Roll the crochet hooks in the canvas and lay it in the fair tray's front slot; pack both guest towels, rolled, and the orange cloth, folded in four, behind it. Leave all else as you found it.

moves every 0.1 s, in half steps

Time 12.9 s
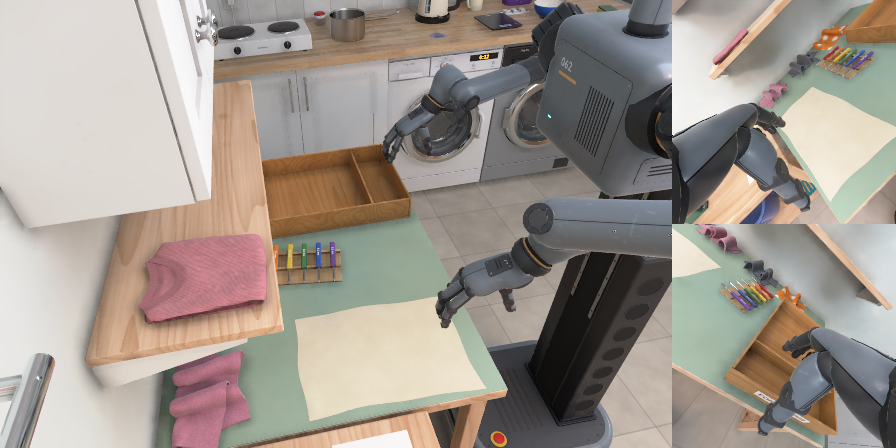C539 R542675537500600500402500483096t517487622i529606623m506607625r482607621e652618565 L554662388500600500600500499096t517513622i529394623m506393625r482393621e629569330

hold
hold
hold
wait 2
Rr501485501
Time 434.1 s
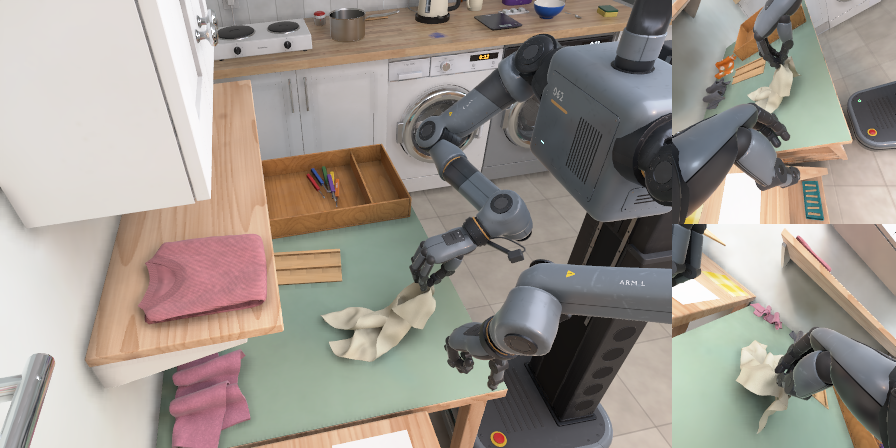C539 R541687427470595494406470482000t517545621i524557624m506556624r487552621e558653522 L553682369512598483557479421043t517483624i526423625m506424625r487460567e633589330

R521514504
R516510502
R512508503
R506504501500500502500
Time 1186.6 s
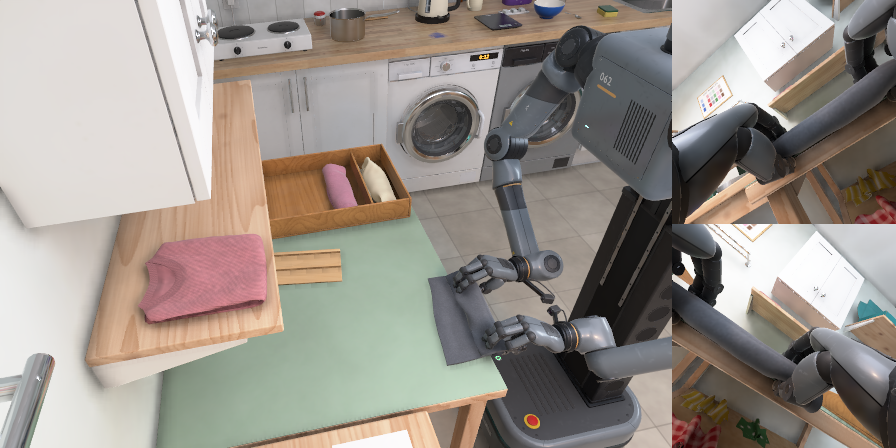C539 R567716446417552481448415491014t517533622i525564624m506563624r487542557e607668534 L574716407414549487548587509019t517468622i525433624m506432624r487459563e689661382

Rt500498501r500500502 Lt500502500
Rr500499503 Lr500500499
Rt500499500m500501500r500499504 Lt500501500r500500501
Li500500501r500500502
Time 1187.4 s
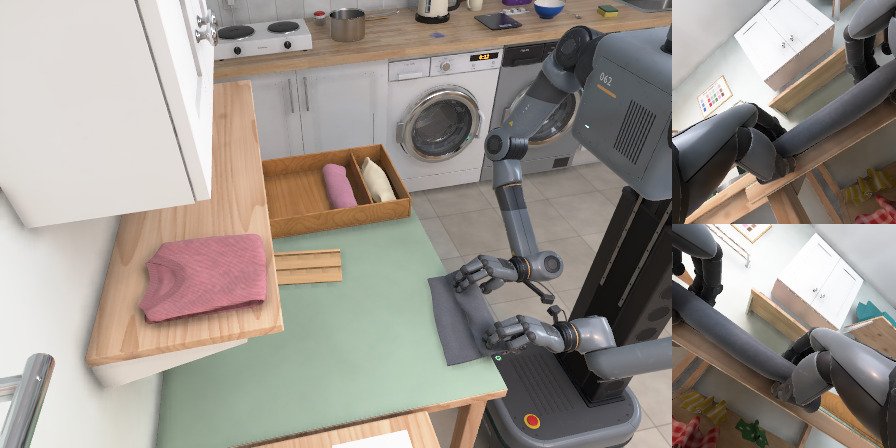C539 R567716446416551481450414491019t517529624i525565625m506564624r487540565e607668534 L574716407414549487548587509015t517466622i525435624m506433624r487459562e689661382

R500498502500500502500t501512497i500495499m500494499r500501498 L502498500t501493498i500505499m500505499r500500497
R500498502500500504500t501513496i500494498m500493498r500500497 Lt501493498i500506498m500505499r500499497
Rr500500497
R500500500498498502500i500495499r500500497 L500498500r500499498
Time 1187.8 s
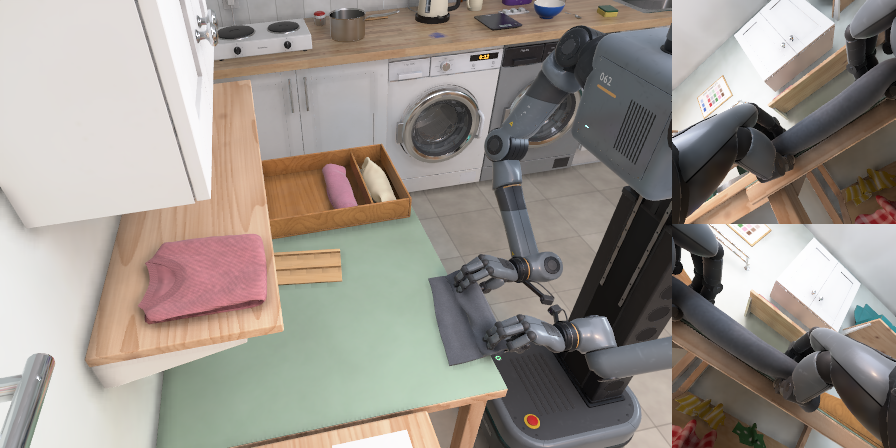C539 R567715447415549481451413490008t517537622i525562624m506561624r487540562e607668533 L574715407414549487548587509012t518464622i525436624m506435624r487458558e690661382

R500498500498498502500
R500498500500500502500r500500497 L500498500r500499499
R500498500t501507498i500495498m500495498 Li500506499m500504499
R500498500r500501497 L500496500
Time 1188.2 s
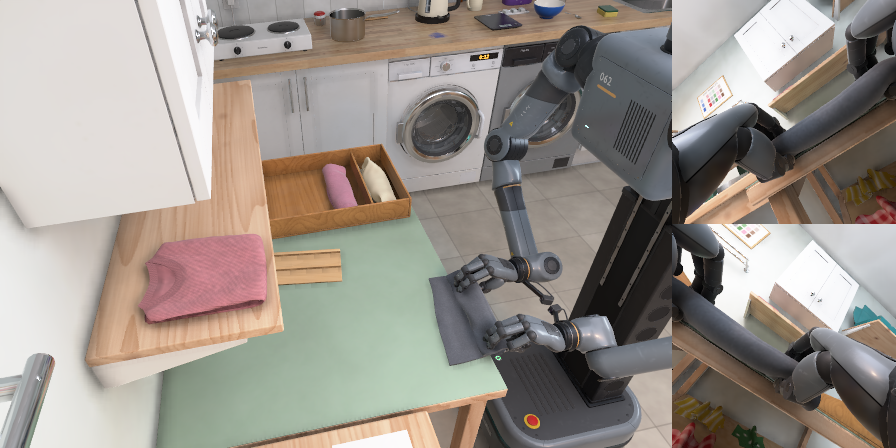C539 R567715447415548480453412491008t517537622i525562624m506561624r487541559e606668533 L574715407414549487548587509012t518464622i525436624m506435624r486457557e690661382

R498498500
R498496500e492496499 L498496500t500493498m500505498
Rr500501499 Li499506498
hold
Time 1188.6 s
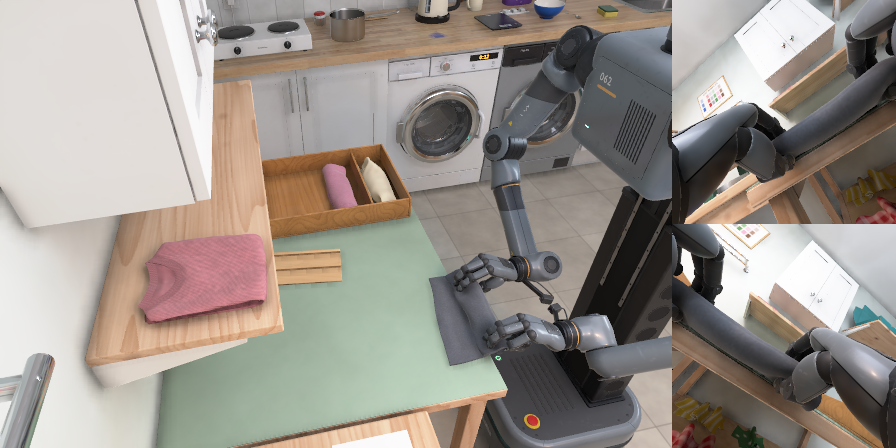C539 R566714447415548480453412491007t517537622i525562624m506560623r487542557e605667533 L574714407414549487548587509011t517464622i525437624m506436624r486457557e690660382

Rm500496499
Rr500501500
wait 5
R500498500500500498500
R502498500500500496500 L502498500502500498500
R502496500502500496500 L502496500501500494500
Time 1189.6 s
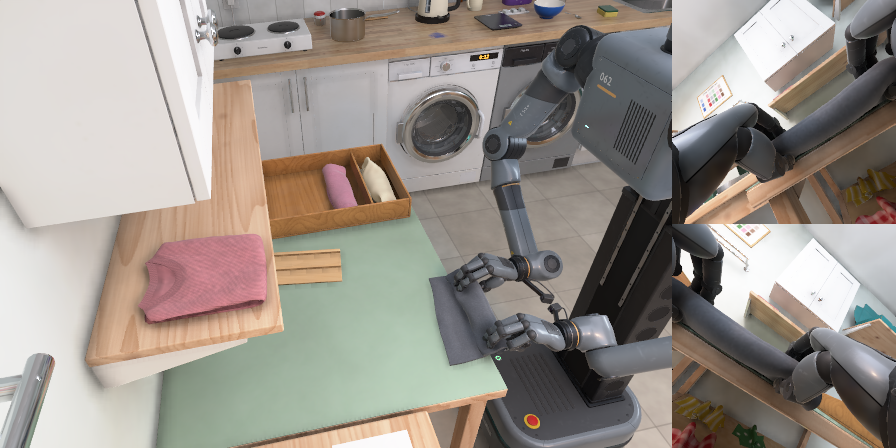C539 R566714447415550480451413491007t517537622i525562624m506560624r486543557e605667534 L574714407414549487549587510011t517464622i525437624m506436624r486457557e690660382

R502494500501500494500 L502494500501500494500
R502492500501500492500 L500492500501500492500
R502490502501500490500 L500490498501500490500
R500486502503500488500 L500486498503500490500t501492498
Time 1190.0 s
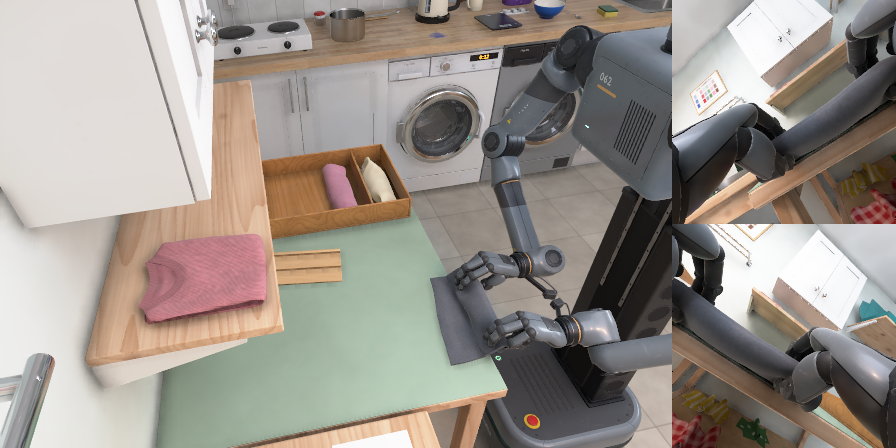C539 R567713446418554481447416490007t517537622i525562624m506560624r486543557e605667536 L574713407417554487553584510011t517464622i525437624m506436624r486457557e693658381

R498484500503500488500i500495499 L500484500503500488500
R498482500503502486500 L500480500503500486500
R498478500502500484500m500496498 L500478500502500484500
R496474500504500481500t501508498 L496474498504500481500
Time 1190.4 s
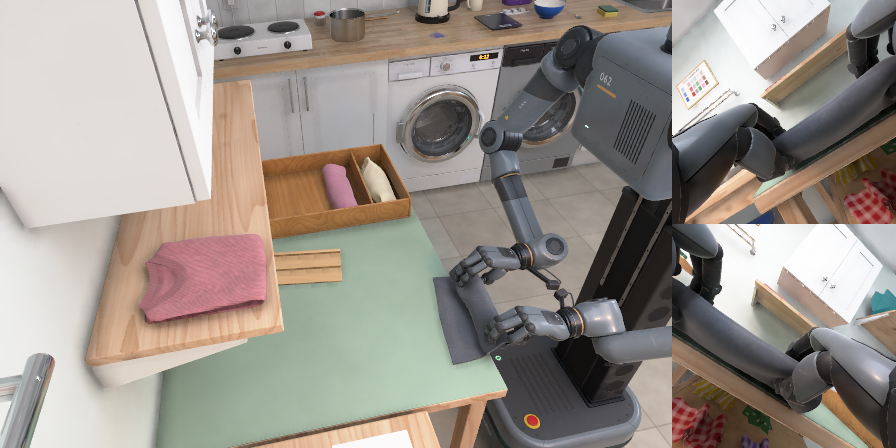C539 R567709447425564482437423488007t517536622i525561624m506560624r486543557e604665540 L575709407424564489563577512011t517464622i525437624m506436623r486457557e697656381

R494470499504500477500 L494472499506500477500
R492466499503500476500m500496499 L492468499505498475500
R490464499504500477500i500495499e486488516 L490464497504498477500
R490466499504500479500t501509497e485488510 L490464497504500479500e527520604
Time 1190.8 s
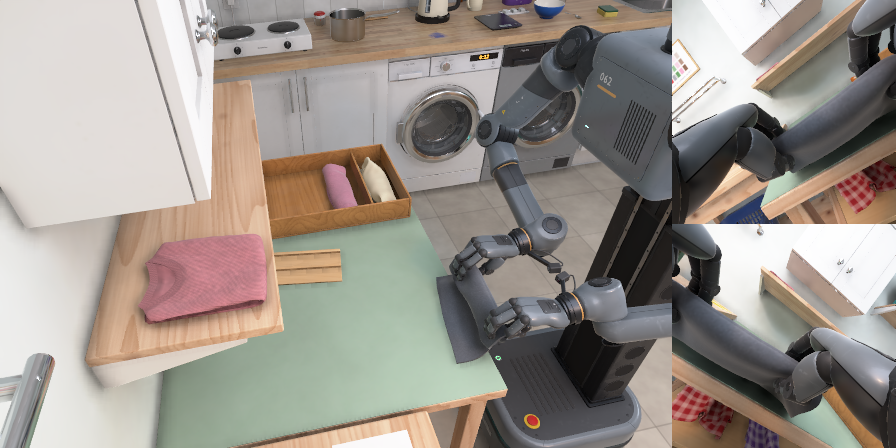C539 R566702446438577484424436486007t517536622i525561624m506559624r486543557e602663544 L573703407437577491575564515011t517465622i525438624m506437623r486457557e704657393

R490468499504500481500m500496498 L489462495502500484500i500506499e511514569
R488468499504500481500 L487462495502500484500e492506497
R485464495504500479500i500495499m500496499 L486466497504500479500m500504499e473498432
R485460493504500479500 L488468497504500477500t501490497e460492410
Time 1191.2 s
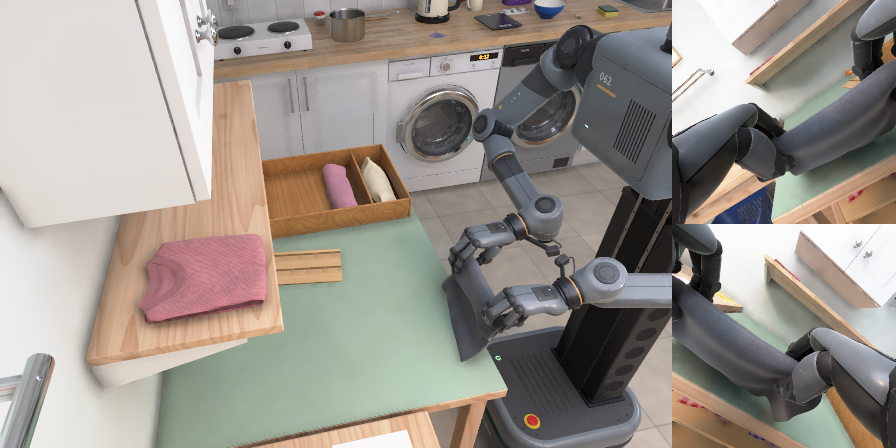C539 R564695446450586487416449484007t517536622i525560624m506559623r486543557e599661546 L571694406447585494583553517011t517465623i525439624m506438623r486457557e703658394

R485458495504500483500m500496499 L488466497502500480500e458492422
R484458498503500488500t501510497 L486462497502500484500
R482458500503502488500i500495498m500496498 L482458498503500486500
R480458498503502486500 L480458498503500486500
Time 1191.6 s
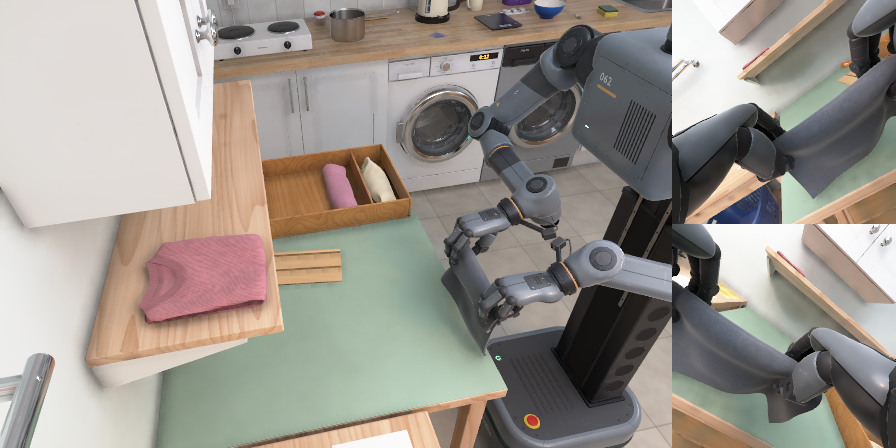C539 R560686445460591489410459483006t517536623i525559624m506558623r486543557e597660545 L568686405459591496589541518011t517466623i525439624m506438623r486457557e694657380

R477456494503500486500 L477456496503500486500i500505499
R475456495503500488500m500496499e476488486 L477456494503500486500
R473454495503500488500 L475454495503500486500
R476456497503500488500 L474454497503500488500i500505498m500504499
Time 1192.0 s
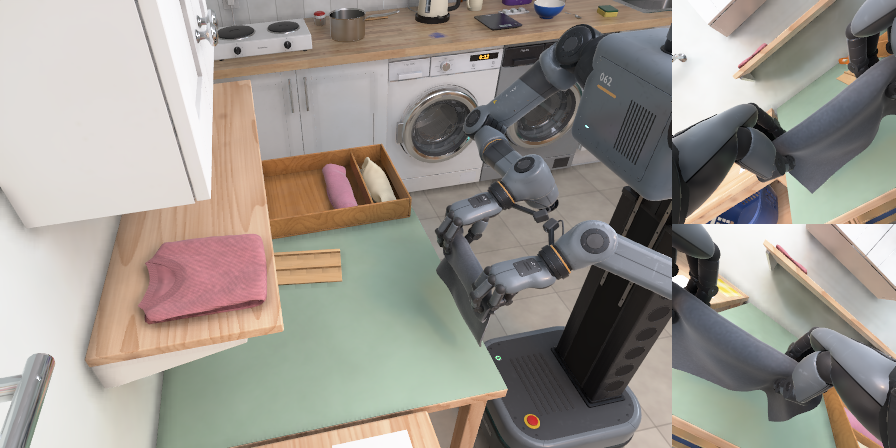C539 R555677444470595491407469482006t517536623i525559624m506558623r486543557e592657542 L563677404469595498593531518010t517466623i525439624m506438623r486457557e681658372

R477460496503500488500 L476458497501500490500
R479464496501500490500 L479464496501500490500t501489497
R483468496501500492500 L483470496501500492500e454494483
R486474497501500494500 L486476497501500494500
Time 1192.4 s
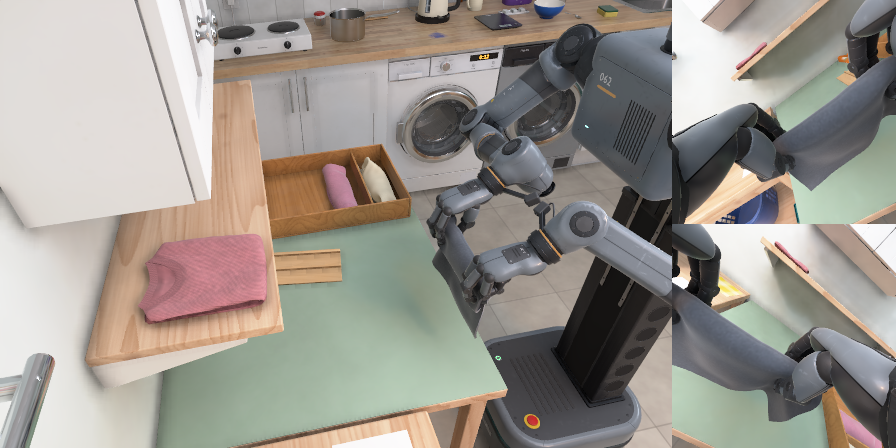C539 R551669444478597492404477482006t517536623i525559624m506558623r486543557e589656538 L559669404476597499595524518010t517466623i525439624m506439623r486457557e669658368

R488482499 L490482499502500496500
R492490501502500498500 L494488499502500496500
R498494500
Li500505499
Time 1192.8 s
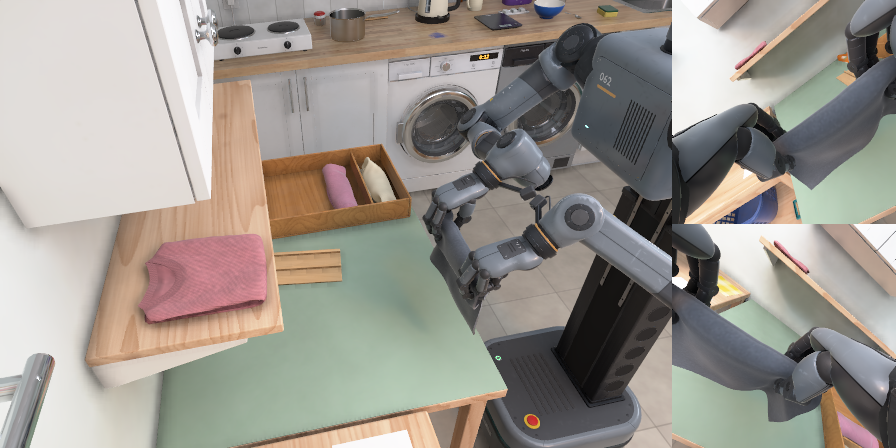C539 R549666443480598493404479481006t517536623i525559624m506558623r486543557e588655537 L557666404479598500596521519010t517466623i525439624m506439623r486457557e665657367

L500498500
hold
Lt501488496i500506498
hold
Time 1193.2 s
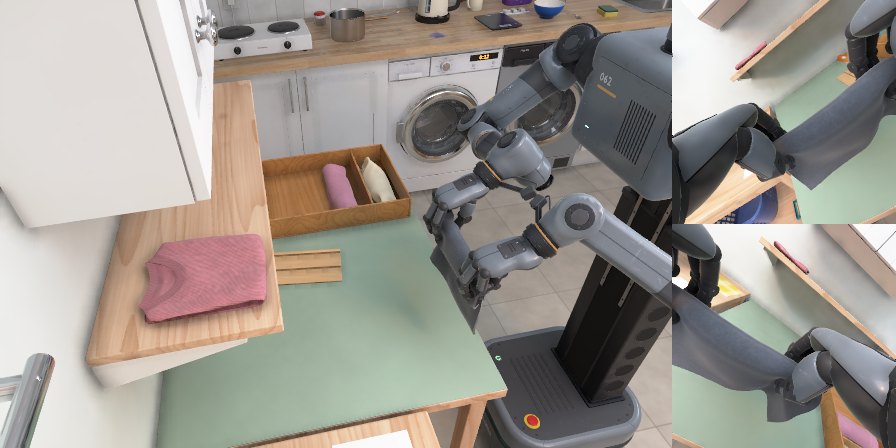C539 R550666443480598493404479481006t517536623i525559624m506558623r486543557e588655537 L557666403479598500596521519010t517466623i525440624m506439623r486457557e665657367

hold
hold
hold
hold
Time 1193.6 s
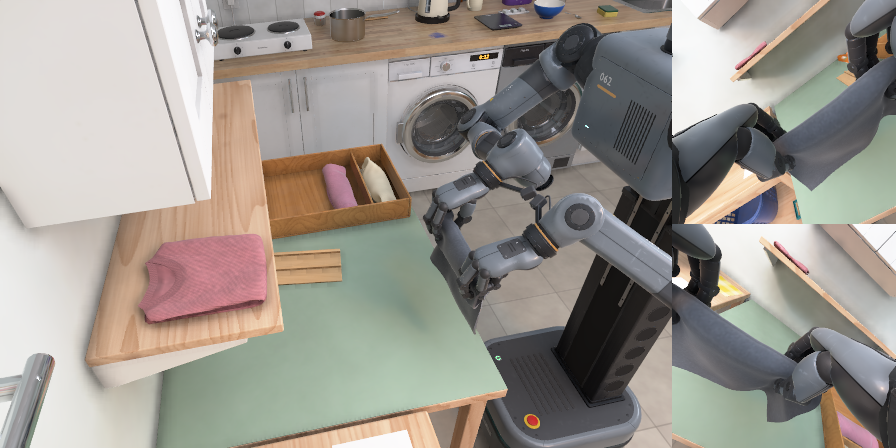C539 R550666443480598493404479481006t517536623i525559624m506558623r486543557e588655537 L557666403479598500596521519010t517466623i525440624m506439623r486457557e665657367

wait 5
B500500498
B500500492
B500500482
B500500471
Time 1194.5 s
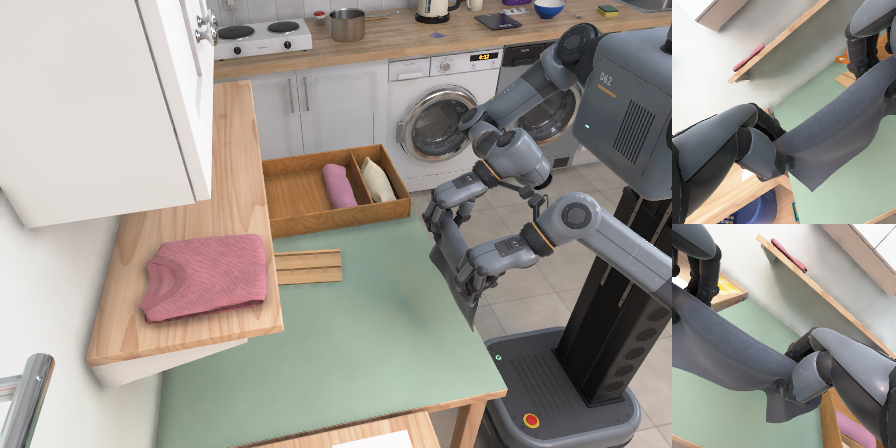C539 R549666446480598494404479484006t517536623i525559624m506558623r486543557e589655538 L556666406479598500596521517010t517466623i525440624m506439623r486457557e663657367

R498500504 B500500462
L498500504 B500500455
B500500448
B500500441
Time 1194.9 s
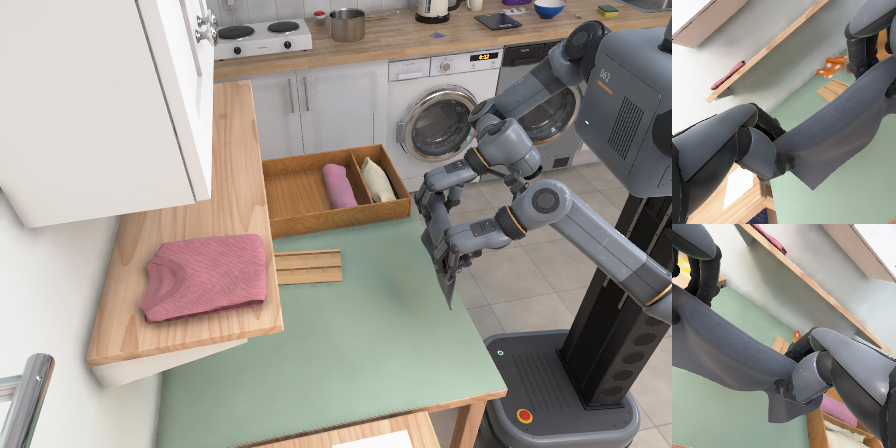C539 R546666462479598496402479496006t516536623i525559624m506558624r486543557e598655548 L547666422479598503598521504010t518466623i525440624m506439623r486457557e648657369

B500500435
B500500430
R500500502498502500500 B500500426
L500500502500502500500 B500500422
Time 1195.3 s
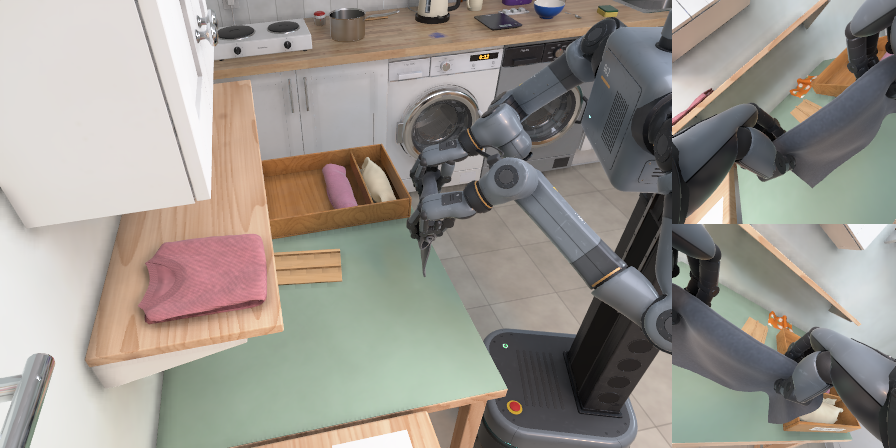C539 R546666487479598500404479517006t516536623i525559624m506558624r486543557e616655561 L539666447480598507596521483010t518465623i525439624m506439623r486457557e627657375

B500500419
B500500418
B500500419
B500500420
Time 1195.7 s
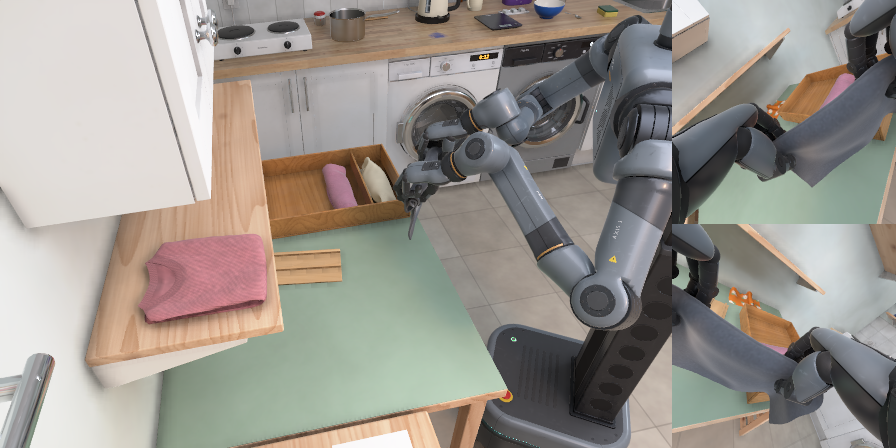C539 R553666516479598505411479541006t515536623i525559624m506558624r486543557e639655570 L537666479482598512589521460010t519465623i525439624m506439623r486457557e604657387

B500500422
B500500426
B500500430
B500500435
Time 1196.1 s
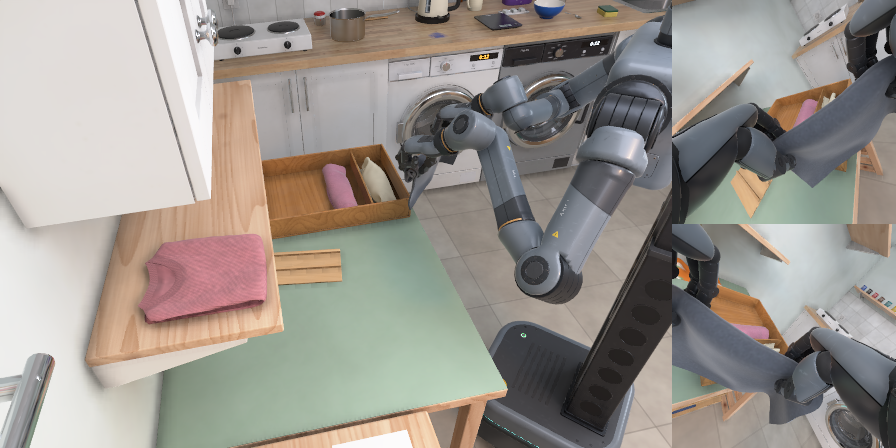C539 R566666541481598510423479560006t515536622i525559624m506558624r486543557e662655574 L542666509486598516578521440010t519465623i525439624m506439623r486457557e586657404

B500500441
L500498498 B500500449
B500500457
B500500465
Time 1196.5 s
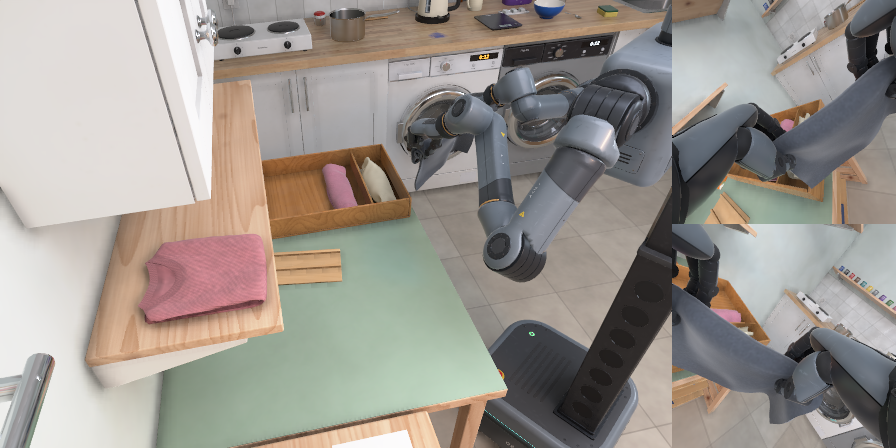C539 R579666556483598513433479572006t515536622i525559624m506558624r486543557e678655574 L549666528488598518567521429010t519465623i525439624m506439623r486457557e576657418

L500500498 B500500474
R500500498 B500500483
R498500496 L498500496 B500500492
B504500498
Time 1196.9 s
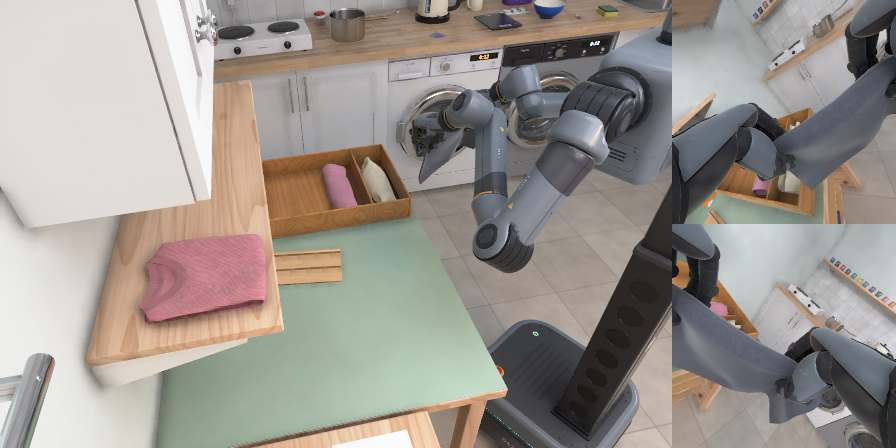C539 R583666561484598514438479575006t515536622i525559624m506558624r486543557e684655573 L552666535489598518563521425010t519465623i525439624m506439623r486457557e573657423

L500500498 B515500501
R498500502 B528500502
B540500502
Rm500495498 B550500502
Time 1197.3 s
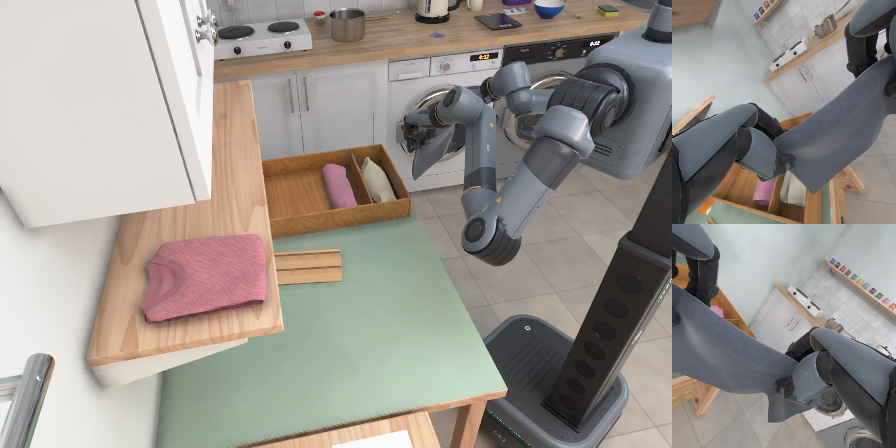C539 R576666568483598514438479575006t515536622i525559624m506558624r486543557e676655581 L546666542489598519563521425010t519465623i525439624m506439623r486457557e566657430

R497502506500498498500 B557500502
B561500502
R500500500 B561500502
B559500502
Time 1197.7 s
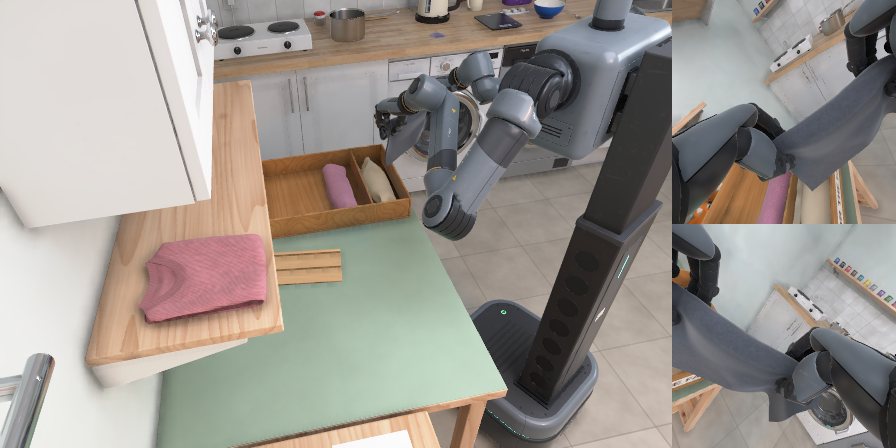C539 R558666588484598514436479574006t515536622i525559624m506558624r486543557e659655601 L528666562489598518563521425010t519465623i525439624m506439623r486457557e549657450

B554500502
B546500502
B535500501
B523500501
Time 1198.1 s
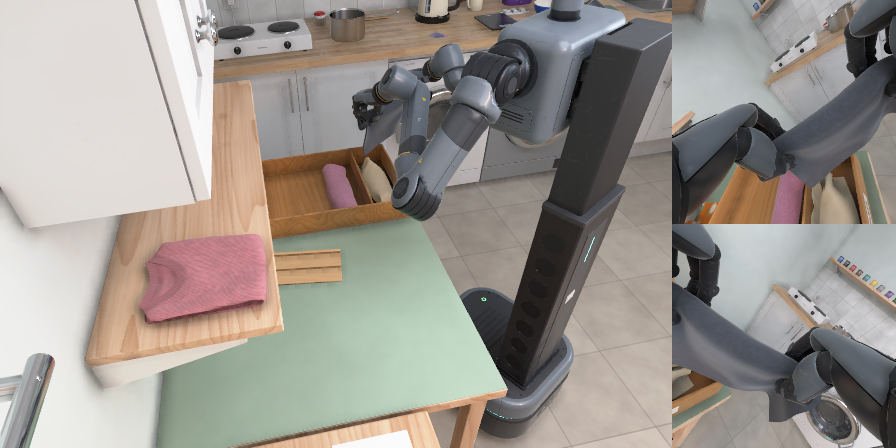C539 R544667604484598513436480574006t515536622i525559624m506558624r486543557e645655617 L513667578490598518564520426010t519465623i525439624m506439623r486457557e536657465

hold
B501500505
B499500514
B500500526
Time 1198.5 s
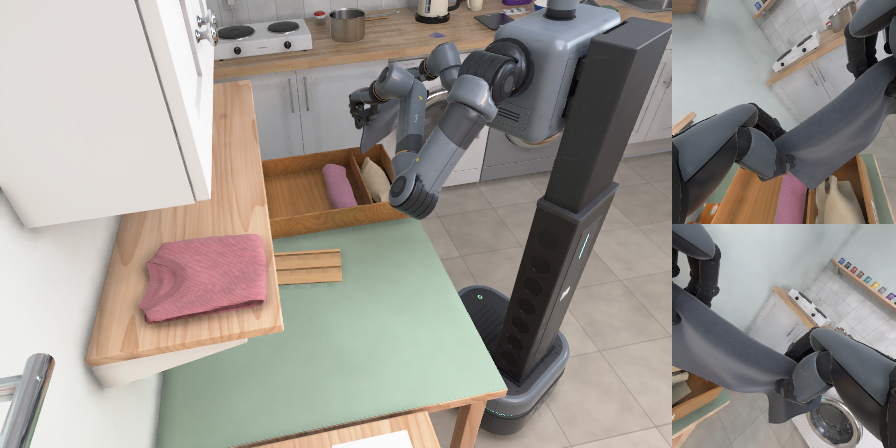C539 R542666603484598513435479573006t515536622i525559624m506558624r486543557e641655619 L512666576489598518565521427010t519465623i525439624m506439623r486457557e536657465

R496502500 L496502500500498500500 B500500537
B500500546
B500500555
R502496496 L502498496 B500500562
